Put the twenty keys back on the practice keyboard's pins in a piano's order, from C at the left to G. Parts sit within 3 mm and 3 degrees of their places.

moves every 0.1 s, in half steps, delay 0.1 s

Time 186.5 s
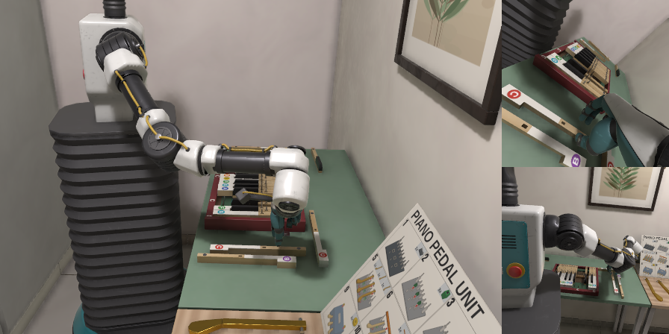C524 R516647480500600505503495600022t515528624i524565626m506566626r490540566l479539560e448589490

hold
hold
hold
R497504505t500501500i500499500m500499500
R497514505498500500500
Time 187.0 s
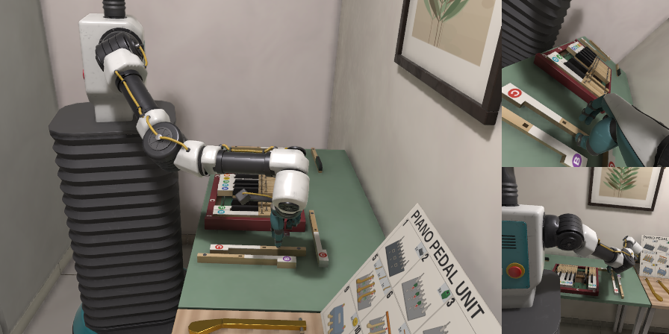C524 R516647480501600504503496600022t515528624i524565626m506566626r490540566l479539560e448590490

R495526505
R497528505
R497528505
R497522505
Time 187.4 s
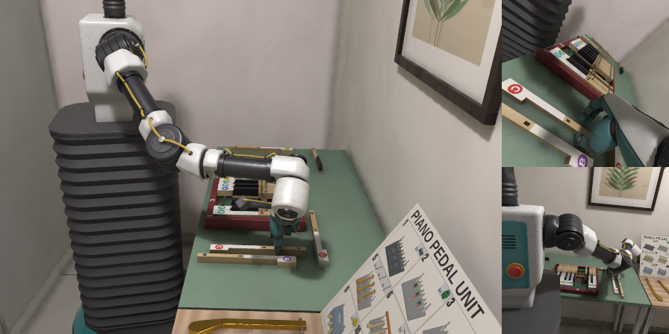C524 R515653481500600504503496600020t515529624i524564626m506565626r490540566l479539560e450591492

R497514503
R497504503
hold
hold
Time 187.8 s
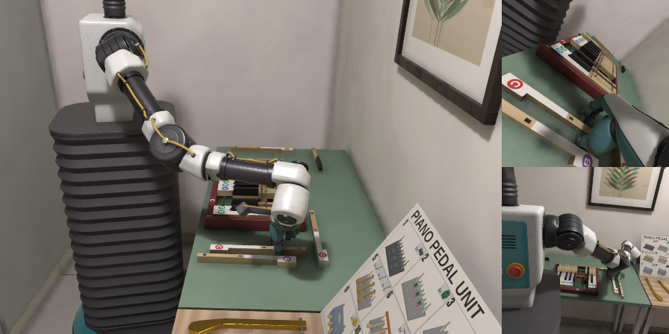C524 R515656481500600504503496600020t515529624i524564626m506565626r490540566l479539560e451592494

Rt500505500i500494500m500494500
hold
Rt499505500i500493500m500494500
R497496503t499505500i500493500m500494500
Rt500501499i500497499m500498499
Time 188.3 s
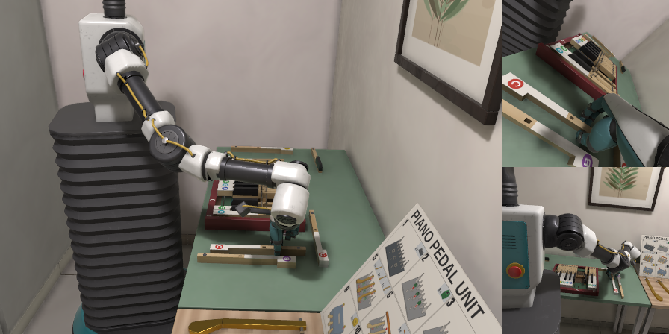C524 R515656481500600504503496600011t515533625i524559626m506559626r490540566l479539560e451592494

Rt501507498i499496498m500497498l500500499
Rt501513495i499495497m499496497r500500497l500500497
Rt502516495i498493497m499494497
R497490503r500500497l501500497
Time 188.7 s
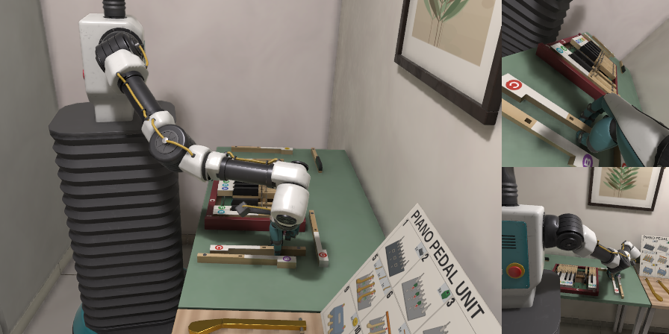C524 R515656481500600504503496600009t515534624i524557626m506558625r490540565l479539559e451592494

R497482503i498492497m500493497r500500497l501500497
R497464503
R497442503r500500497l500500498
R497420503r499500497l500500498
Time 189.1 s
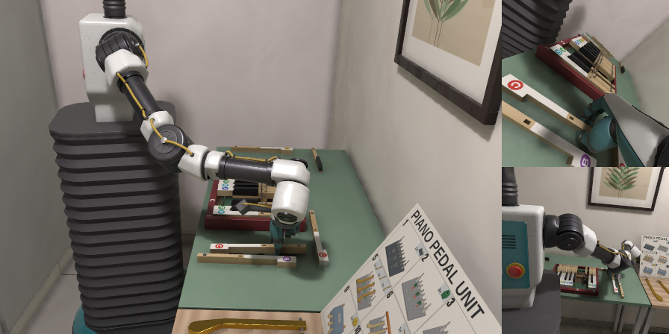C524 R515653481500600503503497600008t515534624i523557625m506558625r491540561l479539555e450592493

R494408501
R495412503r500501498l500501498
R497430503
R497456503500500500500
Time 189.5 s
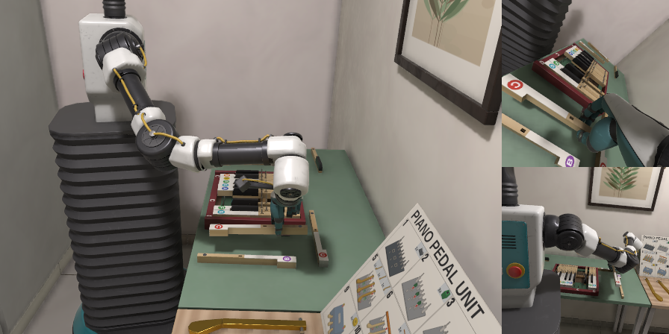C524 R515638481500600503503497600008t515534624i523557625m506558625r490540558l479540553e445587486

R499478502r499501499l500501499
hold
hold
Rr500501499l500501499
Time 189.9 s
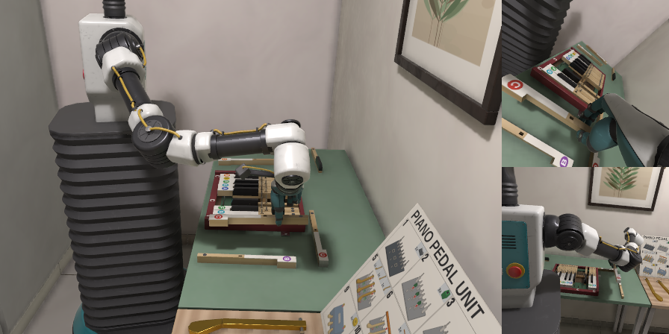C524 R515633481500600503503497600008t515534624i523557625m506558625r490542557l478541552e444584484

hold
B499507504
B497520512
B495535521
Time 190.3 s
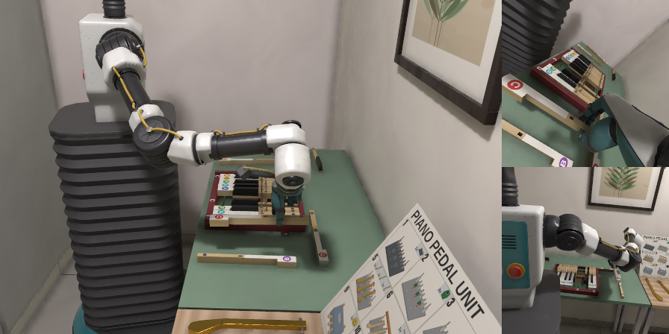C524 R516634483500600504503496600008t515534624i523557625m506558625r490542556l478542551e445584485

B493546528
B491556533
B490561536
B489562537
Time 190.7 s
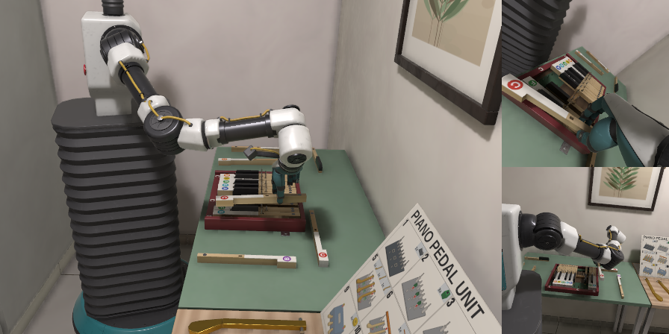C524 R518633513500600503494497600008t515534624i523557625m506558625r490542556l478542551e446584505

B490559535
B491552531
B493542525
B495529518
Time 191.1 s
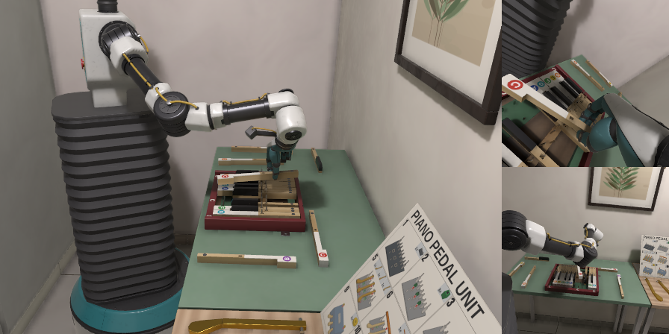C524 R516633547500600503485497599008t515534624i523557625m506558625r490542556l478542551e446584534

B498515510
hold
hold
hold
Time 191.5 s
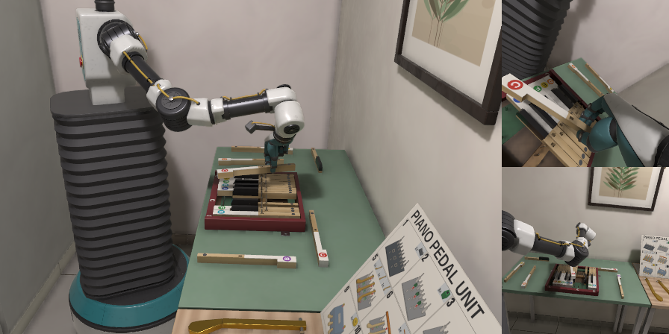C524 R515633555500600503482497598008t515534624i523557625m506558625r490542556l478542551e446585544

hold
hold
hold
hold
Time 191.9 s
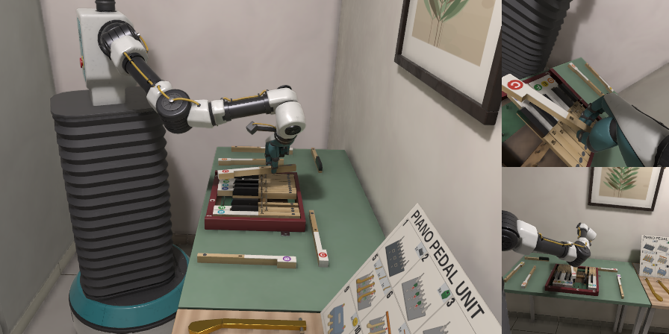C524 R516633555500600503482497598008t515534624i523557625m506558625r490542556l478542551e445584543

hold
hold
hold
R496496509500502500500
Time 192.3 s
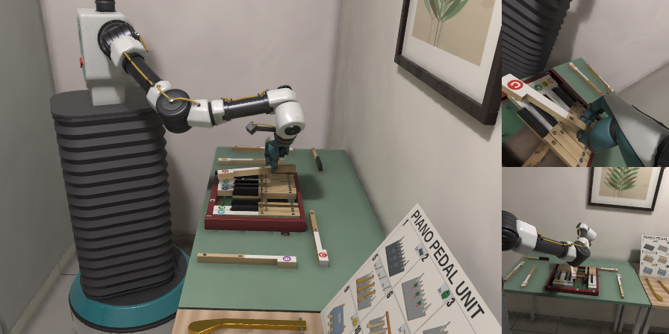C524 R516633554500600503482497598008t515534624i523557625m506558625r490542556l478542551e446584543

R497496519500504500500
R498496542500510498500
R500494566499516496500
R500496591499522496500
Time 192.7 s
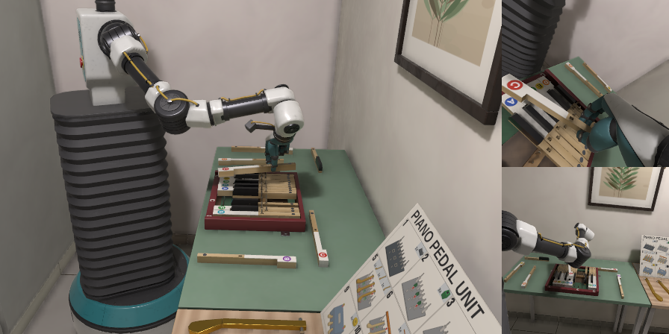C524 R516633560500600503487497599008t515534624i523557625m506558625r490542556l478542551e444585542

R500498599499524496500
R500512589499522496500
R500524566499518496500
R500528539
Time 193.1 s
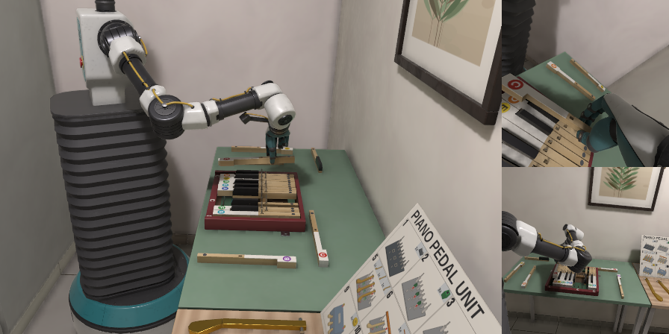C524 R516635576503600501501499600008t515534624i523557625m506558625r490542556l478542551e440588541

R500520516
hold
R498500500
hold
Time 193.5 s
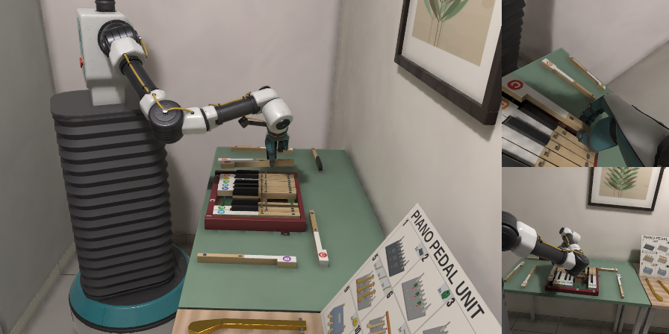C524 R517639580504600502504498600008t515534624i523557625m506558625r490542556l478542551e439593543

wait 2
R497502503
R497508503
R497512503
R498512500
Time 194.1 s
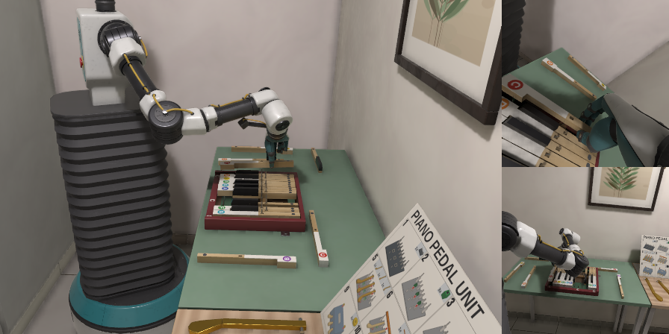C524 R516640580504600502504498600008t515534624i523557625m506558625r490542556l478542551e438593544

R498508500500500498500
R496506501499500494500
R496506501498500492500
R496508501498500492500
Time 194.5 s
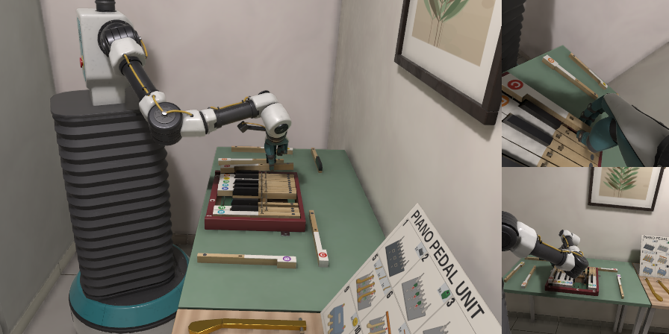C524 R516643580506600501504499600008t515534624i523557625m506558625r490542556l478542551e438594544

R496506501
R496502501501500496500
R496502501501500496500
R496502501500500494500
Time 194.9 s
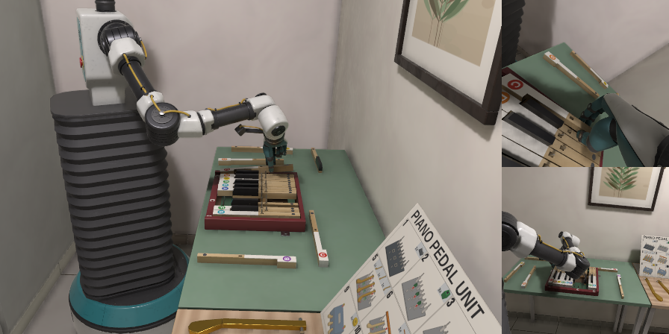C524 R516644580509600501504499600008t515534624i523557625m506558625r490542556l478542551e436594543

R497502503
hold
hold
hold
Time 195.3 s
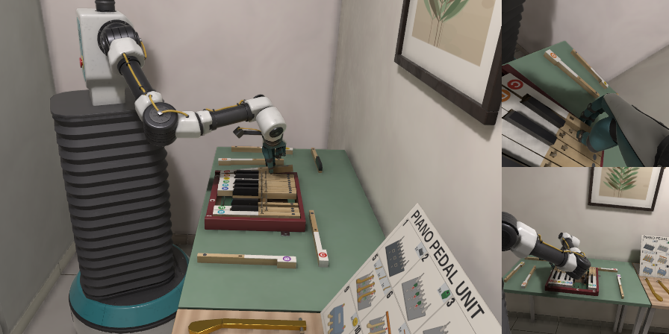C524 R516645580511599501504499600008t515534624i523557625m506558625r490542556l478542551e435594541

hold
Rt501508498i500496499m500497499
Rt501500500i500499500m500499500
Rt500498500i500502500m500502500
Rt500497500i500504500m500504500
Ri500503500
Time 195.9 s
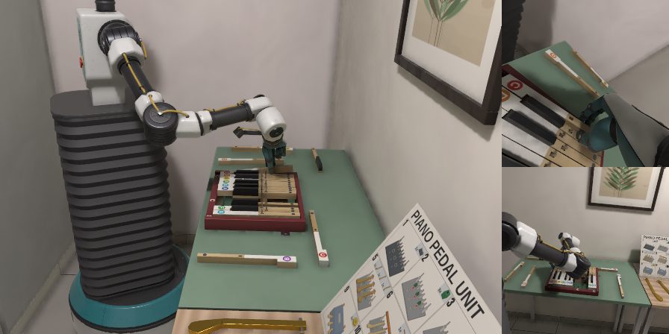C524 R516645580511599501504498600011t515532625i524558626m507558626r490542556l478542551e435594541

Ri500503500m500503500r500500501l500500501
Rr500500503l500498504
Rr500499504l500499503
Rr500498507l500499504
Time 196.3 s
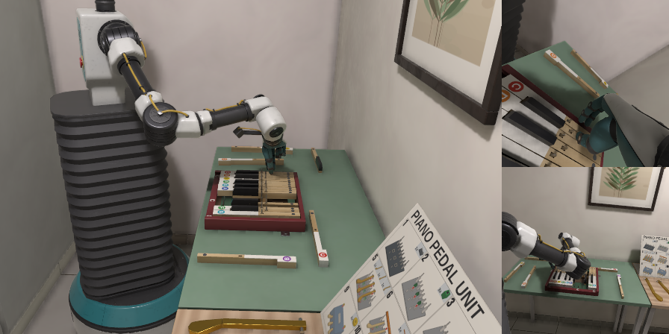C524 R516645580511599501504498600017t515531624i524562626m507562625r490542557l478541552e435594541

Rl500500503
R499488502r500500503l501498504
R499476502r500500502
R498460507t500499500i500502500m500502500r500500502l501499503
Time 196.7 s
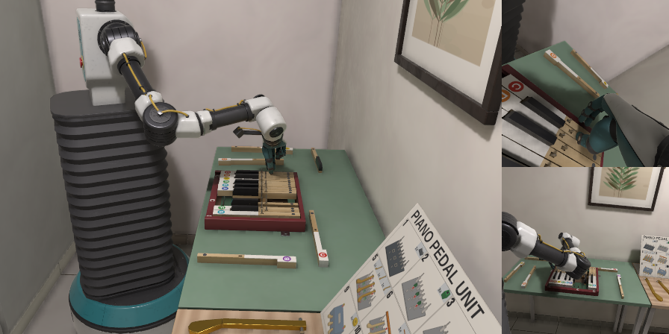C524 R516645580511599501504498600017t515531624i524562626m507563625r490540564l478540557e435593541

R494448516
R489452540500500502500
R481470571501500504500
R474490601501500506500
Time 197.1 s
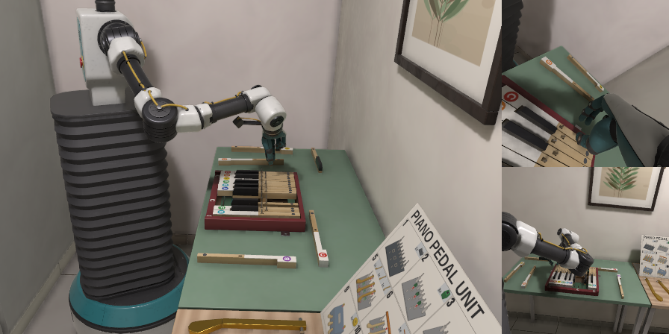C524 R515637583511599501504499600020t515530624i524564626m507564625r490540566l479539560e435590539

R469498623501500506500
R467498632501500506500
R466498636501500506500
R466496634501500506500
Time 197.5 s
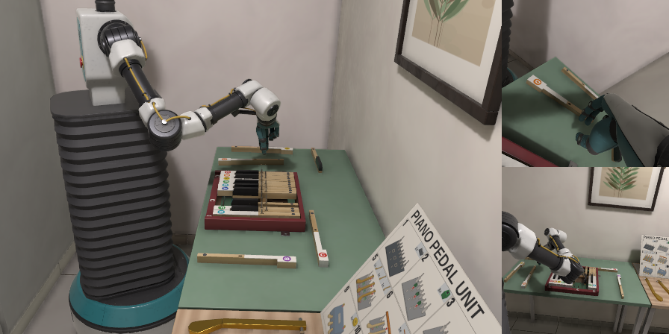C524 R510636604507600502504498600020t515530624i524564626m507565625r490540566l479539560e436603551

R466496634501500506500
R467500632501500506500
R467510630501500506500
R469526617501500504500t500501500i500498500m500498500
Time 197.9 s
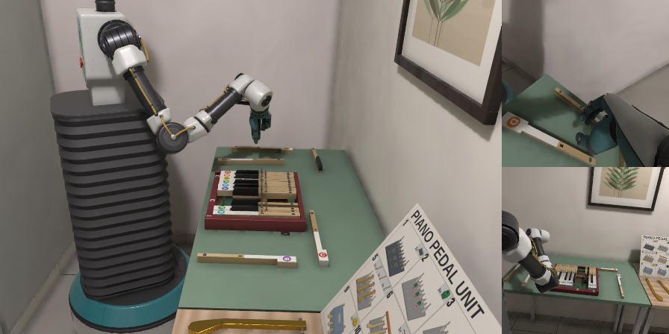C524 R504636630503600503504497600020t515530624i524564626m507565625r490540566l479539560e436619579

R474544593501500504500
R481552563
R489542532
R495522512
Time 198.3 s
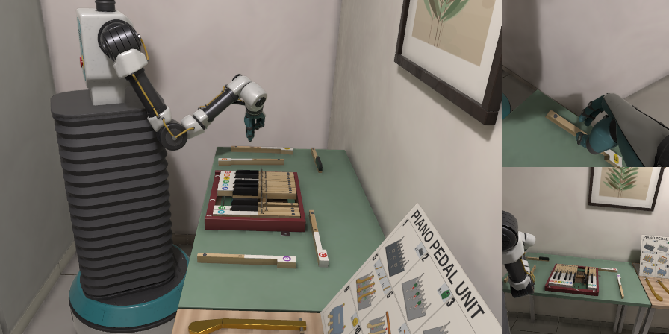C524 R499644649500600504504496600017t515530624i524563626m507563625r490540566l479539560e430625603

R499506502
hold
hold
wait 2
R499506502t500499500i500502500m500502500
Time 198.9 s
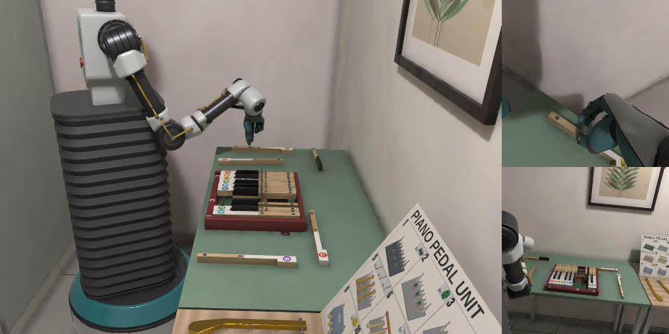C524 R499647650500600504504496600017t515530624i524562626m507563625r490540566l479539560e429625605

R499514502500502500500
R499526502
R500530500
R498530500
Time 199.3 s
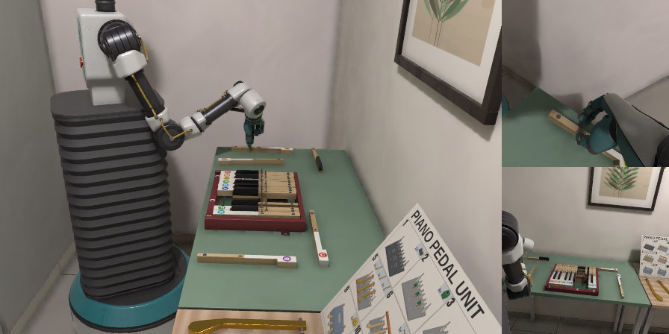C524 R499651650500600504505496600020t515530624i524564626m507565625r490540566l479539560e428625605

R498522500
R498514500
hold
R498500500
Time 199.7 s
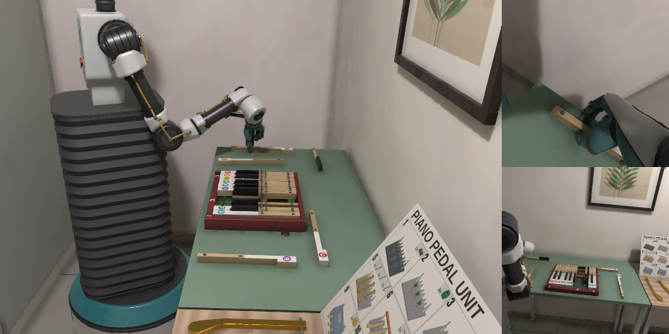C524 R499655650500600504505496600020t515530624i524564626m507565625r490540566l479539560e427626605

hold
Rt500505500i500494500m500495500
hold
Rt500505500i500494500m500494500
Rt500505500i500494500m500494500
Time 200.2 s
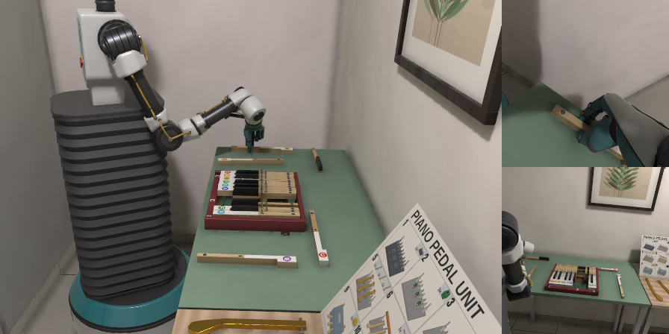C524 R499655650500600504505496600012t515533625i524560626m507560626r490540566l479539560e427626605

Rt500500499i500499500m500494500
Rt500506498i499497498m499498498l500500499
Rt501513496i498495497m499497497r500500497l500500498
Rt502518494i499493497m499496496l501500497
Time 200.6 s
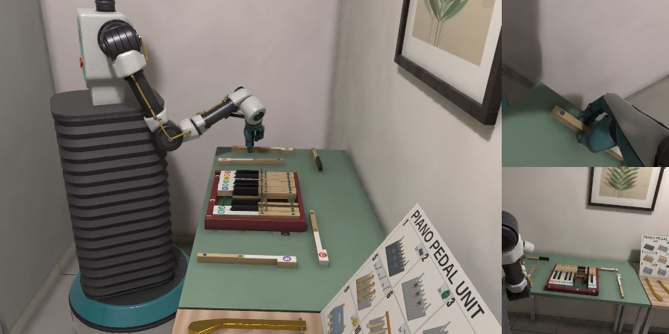C524 R499655650500600504505496600010t515533625i524558625m506558626r490540566l479539559e427626605

R499492502t502516495i499493498m500494497r500500497
R499482502t502514495r500500497l501501497
R499462502
R498438500i498492497r500500497l500500498
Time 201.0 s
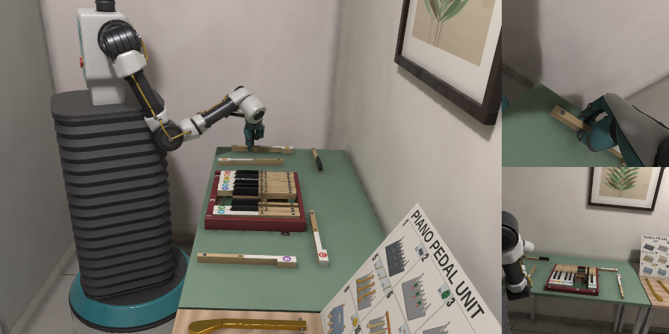C524 R499654650500600504505496600008t515535624i524558626m507559625r490540562l479540556e427626605

R498426500r500500497l500500498
R498428500
R496448501r500501497l500501498
R496472501
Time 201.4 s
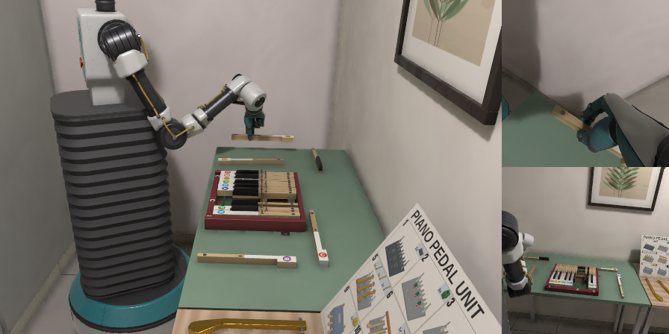C524 R499642650500600504505496600008t515535624i524558625m507558625r490540559l479540553e430624605

hold
R499496502r500501499l500501499
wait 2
Rr499501499
R498490499500502500500
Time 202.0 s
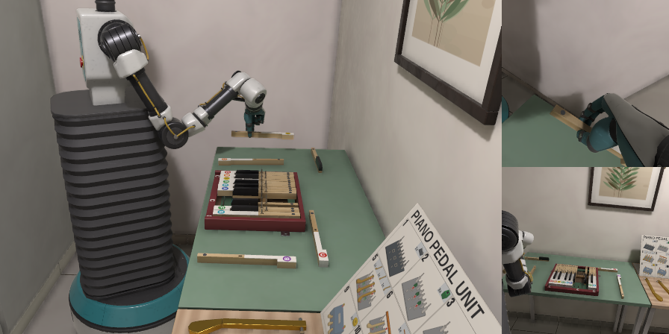C524 R499640650500600504505496600008t515535624i524558625m507558625r490542556l478541551e431624605

R498476492500506500500
R501466473500518500500
R506460449500536500500
R507468422500556500500
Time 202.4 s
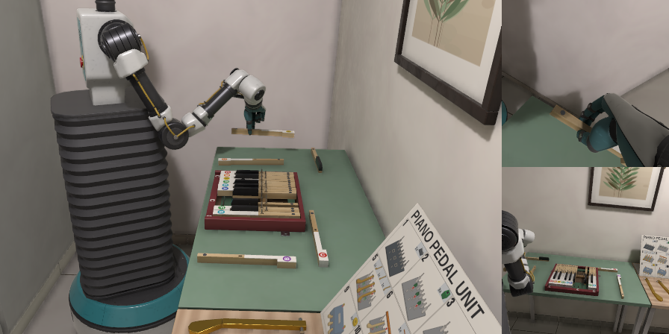C524 R499636647500600504513496599008t515535624i524558625m507558625r490542556l478541551e432624603

R510480401500572500500
R511492388500582500500
R513496386500584500500
R511496386500584500500
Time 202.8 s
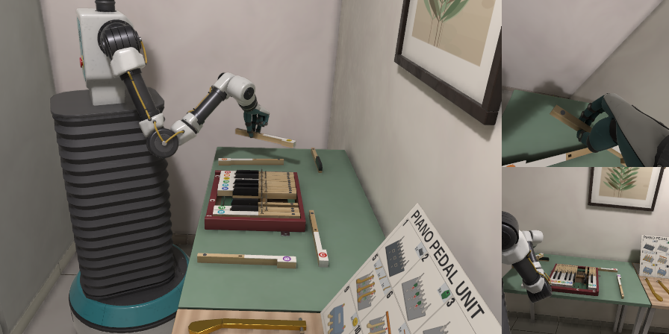C524 R502633628502600504557496582008t515535624i524558625m507558625r490542556l478541551e426624581

R513496386502584500500
R513496387502584500500
R513496387502584500500
R513496387502584500500
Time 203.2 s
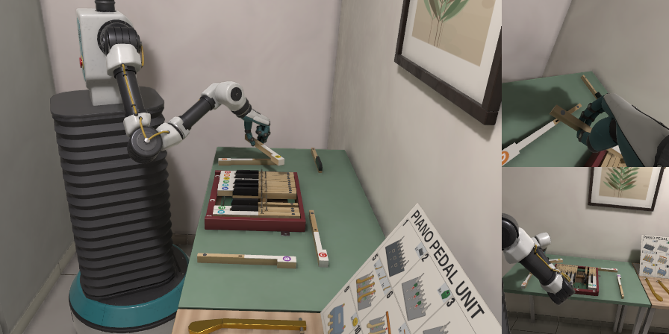C524 R505633605503600503592496540008t515535624i524558625m507558625r490542556l478541551e418616556

R513498386500584500500
R515498385500586500500
R515498385500586500500
R515496385502586500500
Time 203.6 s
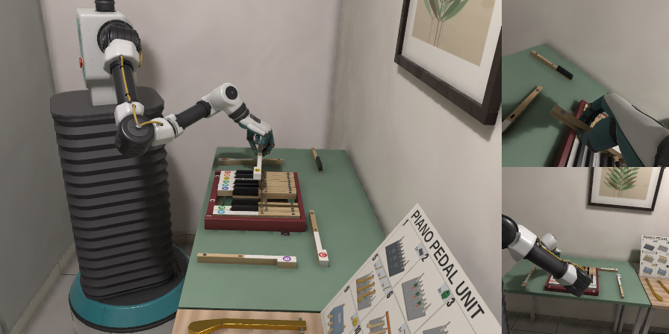C524 R507633583505600502599495486008t515535624i524558625m507558625r490542556l478541551e416602539

R515498385502586500500
R515498385500586500500
R515498385500586500500
R515496385500584500500
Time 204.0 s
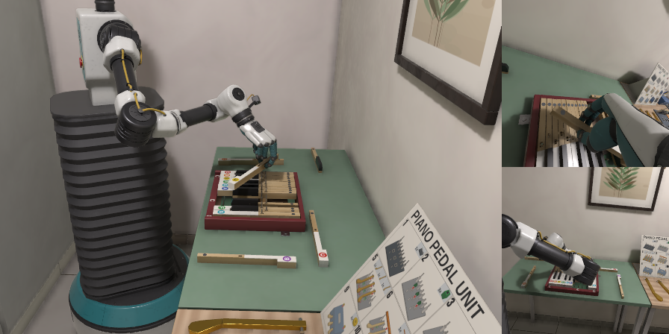C524 R510633561506600500576496435008t515535624i524558625m507558625r490542556l478541551e420591532

R515494385500586498500
R513496387500584498500
R512498392500582500500
R511506402500572500500
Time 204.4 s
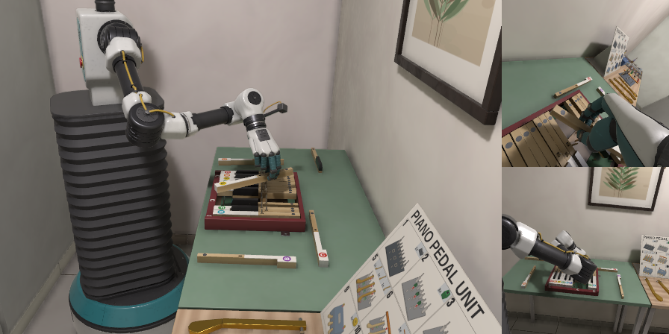C524 R514632538507600497530495405008t515535624i524558625m507558625r490542556l478541551e425592535

R508520426500558500500
R503530454500538500500
R500530482500518500500
R499518496500506500500
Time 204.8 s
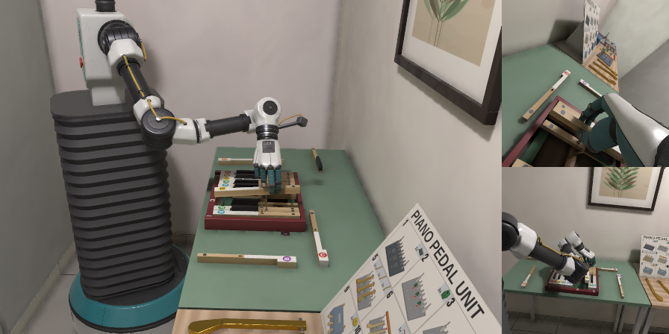C524 R515636524505600495496496400008t515535624i524558625m507558625r490542556l478541551e432598543

R499508502
hold
hold
hold
hold
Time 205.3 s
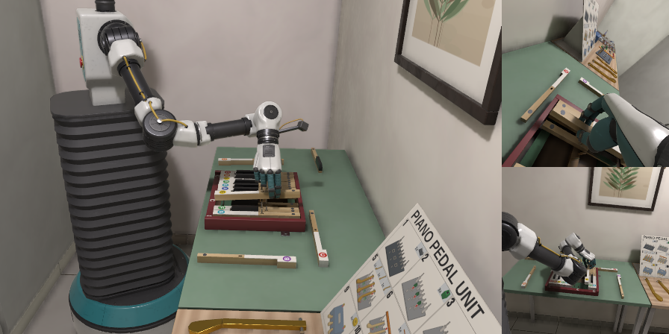C524 R515639524505600495495496400008t515535624i524558625m507558625r490542556l478541551e433600546

R496504501500502502500
R496512499
R496514499
R498512500
R499508502
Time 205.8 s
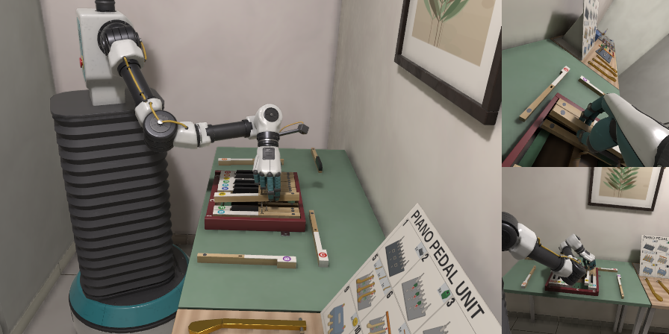C524 R515641524504600496494496400008t515535624i524558625m507558625r490542556l478541551e433601547

R499506502499500496500
R496504501500500494500
R494506501500500492500
hold
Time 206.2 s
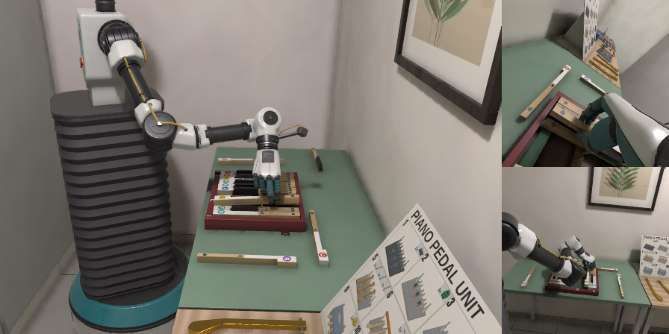C524 R515643524506600495494496400008t515535624i524558625m507558625r490542556l478541551e432602547

R499500502
R499500502499500496500
R497504503500498494500
hold
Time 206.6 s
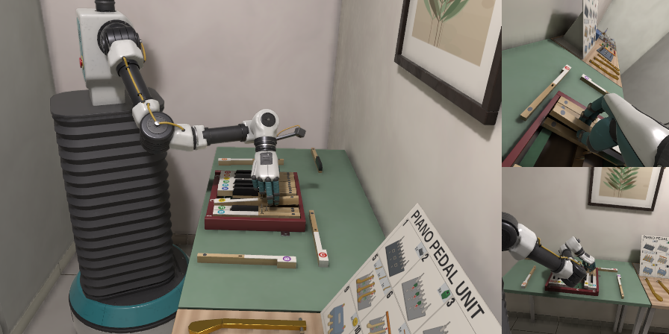C524 R515644524509599495494496400008t515535624i524558625m507558625r490542556l478541551e430602546

R498498500
hold
hold
hold
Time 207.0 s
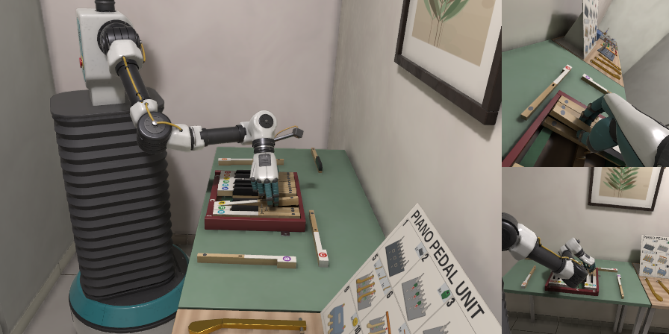C524 R515645524512599496495496400008t515535624i524558625m507558625r490542556l478541551e429601544

Rt501511497i499495498m499495498
Rt500504499i500498499m500498499
Rt500499500i500501500m500501500
Rt500497500i500503500m500503500
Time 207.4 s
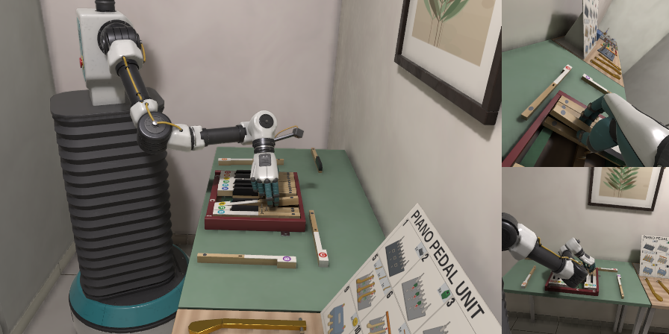C524 R515645524512599496494496400010t515534624i524558625m507559625r490542556l478541551e429601544

Rm500503500
hold
Ri500502500r500500503l500499502
Rm500501500r500499504l501498505
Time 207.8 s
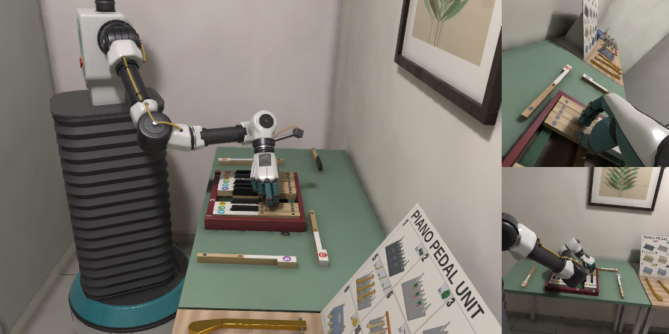C524 R515645524512599496494496400015t515531624i524561625m507562625r490542556l478541551e429601544

R498494500r500498507l500499504
R498480500
R499464504t500498500i500502500m500502500r500500503l500500502
R503452514498496500500r500500502
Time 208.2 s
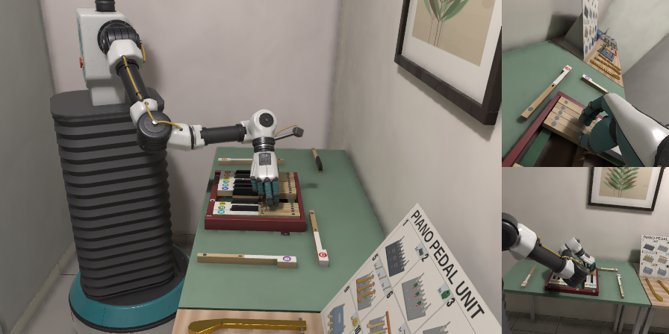C524 R515643524512599496495496400016t515531624i524562625m507563625r490540563l478540556e429600544

R510454531498488500500m500501500r500500502l501500502
R524468562500474502500r500500502
R538484596501462504500l500500502
R549496620501452504500l500500501
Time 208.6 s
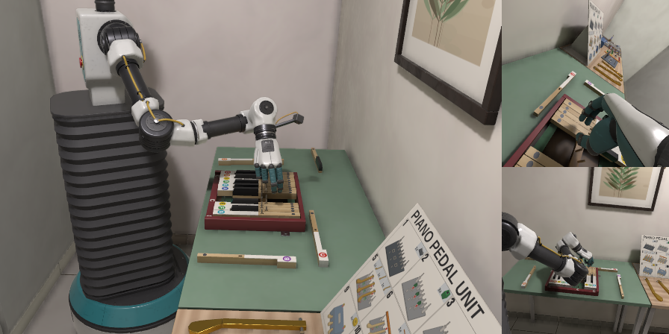C524 R517636529511599496502496400020t515530624i524564625m507564625r490541565l478540558e431599544

R556498632499446504500
R557498636499444502500l501499501
R555498637499444502500
R554498635497442503500
